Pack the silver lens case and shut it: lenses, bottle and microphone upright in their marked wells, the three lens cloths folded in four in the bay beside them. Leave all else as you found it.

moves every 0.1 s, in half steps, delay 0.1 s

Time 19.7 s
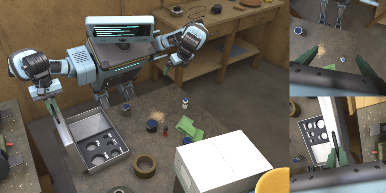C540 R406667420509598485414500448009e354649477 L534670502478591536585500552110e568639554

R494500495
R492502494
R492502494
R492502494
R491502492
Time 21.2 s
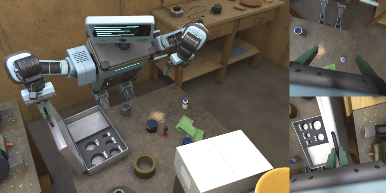C540 R401668416509598484415500448009e352651477 L535670502478591536585500552110e568639554

R489506494
R489506494
R489506494
R489506494
R489506494
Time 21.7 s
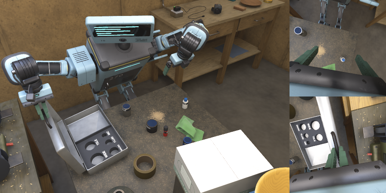C540 R398669415510598484415500448009e352652477 L535670502478591536585500552110e568639554

R489506494
R491506495
R491506495
R489508494
R489508494
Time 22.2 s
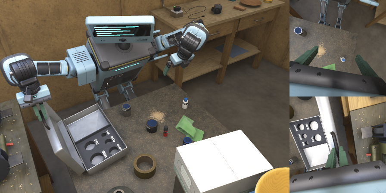C540 R397669414509598484415500448009e351652477 L535670502478591536585500552110e568639554

R489508494
R491508495
R491508495
R491508495
R489508494
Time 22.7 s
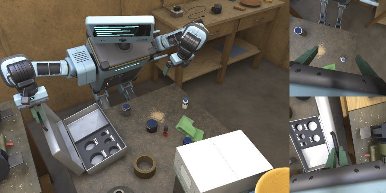C540 R394670413509598484415500448009e351653477 L535670502478591536585500552110e568639554

R488510496
R491510495
R491510495
R491510495
R490510497
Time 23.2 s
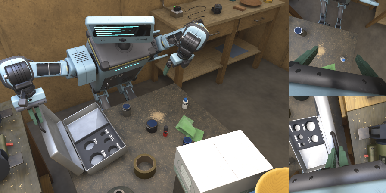C540 R392671411509598484415500448009e350654477 L535670502478591536585500552110e568639554

R490510497
R490510497
R491510495
R491510495
R490512497
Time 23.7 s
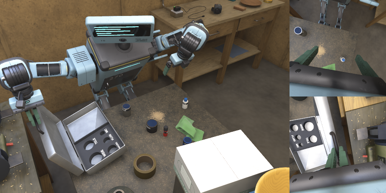C540 R390672410509598484415500448009e350655477 L535670502478591536585500552110e568639554

R490512497
R491512498
R491512498
R491512498
hold
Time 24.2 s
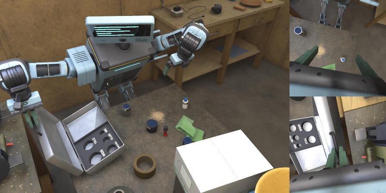C540 R389673409509598484415499448009e349656477 L535670502478591536585500552110e568639554

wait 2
R500506503
R502504504
R506502508
R509500508
R511498509
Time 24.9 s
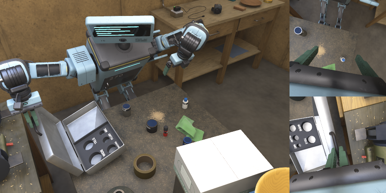C540 R389673409509598483414499448009e349655477 L535670502478591536585500552110e568639554

R512498510
R514496511
R512496510
R512496510
R512496510
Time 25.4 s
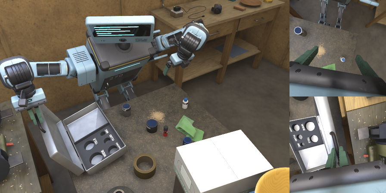C540 R393671411509598484414499448009e350654477 L535670502478591536585500552110e568639554

R515496510
R514494509
R511496509
R509496508
R509496508
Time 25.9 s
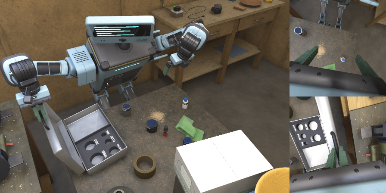C540 R397670414509598484415499448009e351652477 L535670502478591536585500552110e568639554

R511496506
R509496505
R506496505
R506496505
R506496505
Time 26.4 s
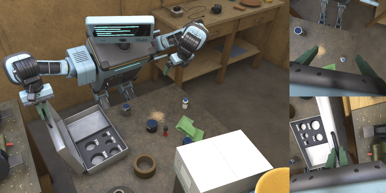C540 R399669416509598484415499448009e352651477 L535670502478591536585500552110e568639554

R507496504
R507496504
R503498503
hold
hold
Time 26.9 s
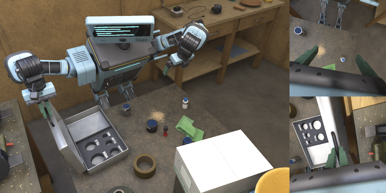C540 R401668417509598484415499448009e352650477 L535670502478591536585500552110e568639554

R502498501
R505498504
R507496504
R509496505
R509496505
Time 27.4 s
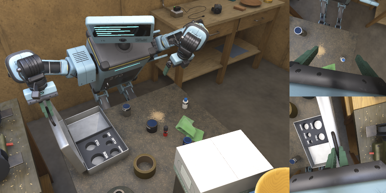C540 R403668418509598485415499448009e352650477 L535670502478591536585500552110e568639554

R507496504
R505498504
R505498504
R505498504
R503498503
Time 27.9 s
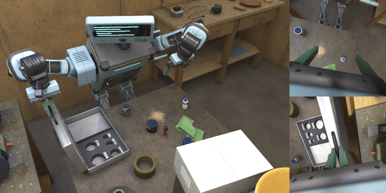C540 R405667419509598484415499448009e353649477 L535670502478591536585500552110e568639554

hold
hold
R502498501
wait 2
R500498500500502500515
hold
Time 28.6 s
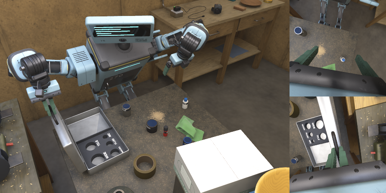C540 R405667419509598484415499448009e353649477 L534670502478591536585500552110e568639554

hold
hold
hold
hold
R502488501500500500540
R502474501500500500540
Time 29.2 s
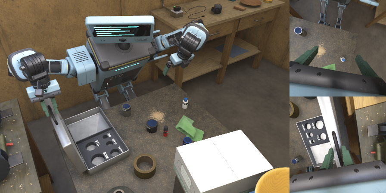C540 R405667419509598484414499449024e353649477 L534670502478591536585500552110e568639554

R504460501500500500540e516468508
R513458506498500499533e519458515
R539474522e516464515
R563494536497500497500e511478509
R576502543495500496500e511482506
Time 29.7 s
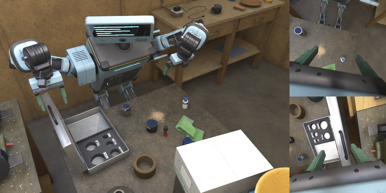C540 R411658423509598483414499449076e357641480 L534670502478591536585500552110e568639554

R577504545495500496500
R577504545495498496500
R578506543
R576516539497500495500
R575528535494500495500
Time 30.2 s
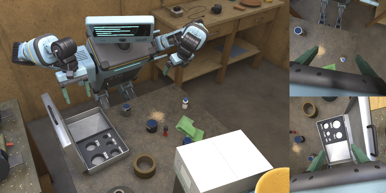C540 R432660434512597479414500448076e362635481 L534670502478591536585500552110e568639554

R571536530494500495500e523496488
R573540528495500496500e528496484
R573542528495500496500
R573542531494500495500
R571542530494500495500
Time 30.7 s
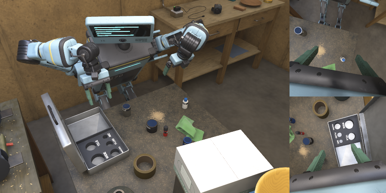C540 R453670443515595474414500449076e370631479 L534670502478591536585500552110e568639554

R573540528494500495500
R573542528494500495500e551492482
R573542528494498495500e552512465
R572544523495498496500e556528453
R570546518495500496500e562532452
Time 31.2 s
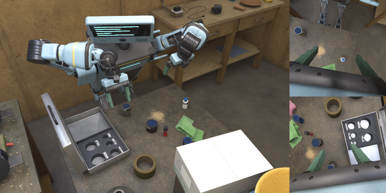C540 R475683451519593468415500448076e387630472 L534670502478591536585500552110e568639554

R571550517e568532458
R569548517497500497500e568548452
R552538512e554568446
R535526505e542592442
R520516501498500499500e532596448
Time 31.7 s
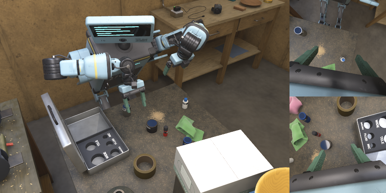C540 R490694455520592466414500448076e401641461 L535670502478591536585500552110e568639554

R507508498498502499500e516560471
hold
hold
hold
hold
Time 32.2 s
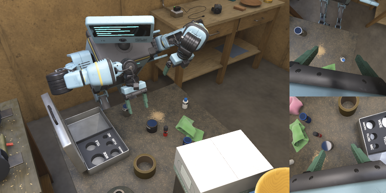C540 R491695455521591465414500449076e405654454 L534670502478591536585500552110e568639554

hold
R498500499 B500501500
R494500498 B500503500
R493500496 B500505500
R489500494 B501506500
R485500493 B501508500
R482500490 B501510500
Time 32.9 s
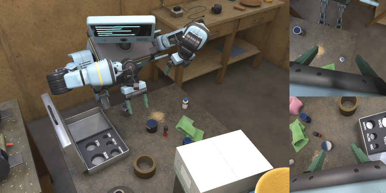C540 R491695455521591465414500449076e405654455 L536670503478591536585500552110e570639555

R481500492 B501511500
R479500491 B501512500
R476500488 B501514500
R475500487 B501515500
R475500487 B501515500
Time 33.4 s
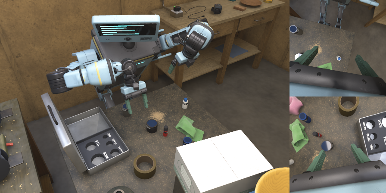C540 R491695455521591465414500449076e404655458 L542670505478591536585500552110e576639558

R473500486e473514499 B501515500
R470500486 B501516500
R470502486 B502516500
R473500486 B502516500
R473500486 B501515500
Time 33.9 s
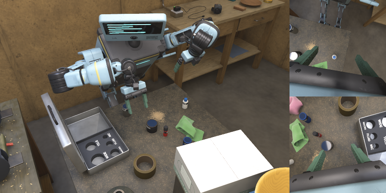C540 R491695455521591465414500449076e404657462 L550670509478591536585500552110e583639562

R473500489 B501515500
R473500489 B501514500
R477500487 B501513500
R479500488 B501512500
R481500492 B501511500
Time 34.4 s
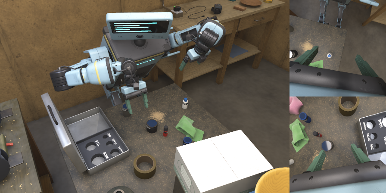C540 R491695455521591465414500449076e404659467 L557670513478591536585500552110e591639565

R484500492 B501510500
R486500491 B501508500
R489500494e490510500 B500506500
R493500496 B500504500
R494500498 B500503500
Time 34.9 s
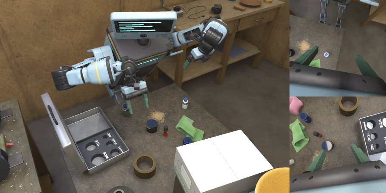C540 R492695455521591465414500449076e404661470 L561670515478591536585500552110e595639568

hold
hold
hold
hold
R500502500 L500498500
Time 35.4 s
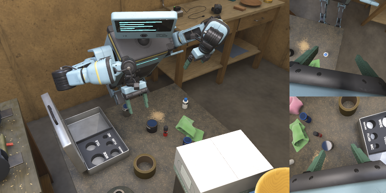C540 R492695455521591465414500449076e404661470 L562670516478591536585500552110e596639568

Re500496500 L500492500e500494500
Re497490500 L499484502e499486502
Re497486500 L499476502e495476503
Re497484500 L500472500e493470502
R500502500e496480502 L500468500e492464504
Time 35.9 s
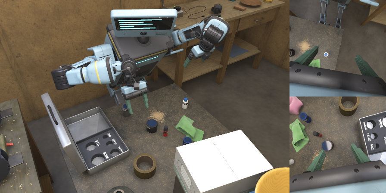C540 R492695455521591465414500449076e404659470 L562667516478591536585500552110e595636568

Re496478502 L500466500e492462504
Re496478502 L500462500e491458505
Re496474502 L500460500e491456505
Re497474503 L500460500e491456505
Re499476502 L500462500e489458504
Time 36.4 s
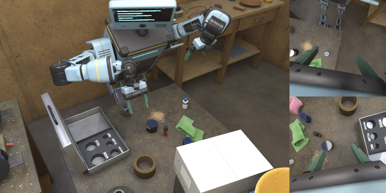C540 R492695455521591465414500449076e403653471 L562657516478591536585500552110e593625569

Re499478502 L501464498e492460504
Re499480502 L501468498e492464504
R500498500e499482502 L500472500e493470502
Re499486502 L500480500e496478502
L500486500e496482502
